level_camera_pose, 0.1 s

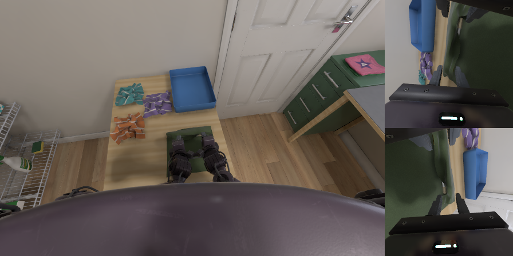R 54 693 330, -15 59 79, -4 -80 59, 34. L -63 693 312, -9 59 80, 15 80 -57, 32. Base. Camera 1509, 0 87 49, 100 0 0
R513673333485559579496420559034 L484673328491559580515580443032 B500500500

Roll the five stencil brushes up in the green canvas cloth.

R515672330487566574503426567034 L484672326491566575523574437032
